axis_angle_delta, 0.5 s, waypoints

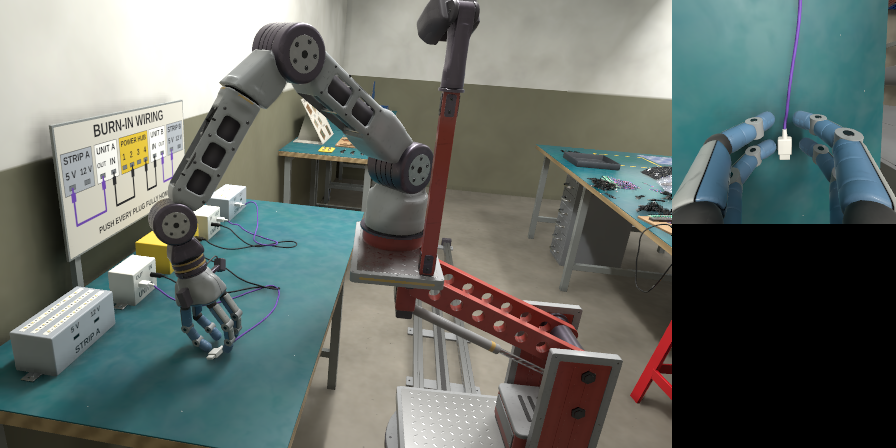R 622 403 24, -31 -3 -95, -92 25 29, 19, tips 18 -17 147, 18 18 147, -18 26 150, -18 -18 147. Base. Camera 363 1203 570, 5 -94 -34, -99 -8 6

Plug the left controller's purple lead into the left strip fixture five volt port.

position: -0.4 0.2 -1.3; rotation: 0.04 -1.00 -0.03 17.3; thumb: 0.0 -0.1 -0.1; index: 0.0 0.0 0.0; middle: 0.0 -0.8 -0.3; ring: 0.0 0.0 0.0
base: 0.0 0.0 0.0
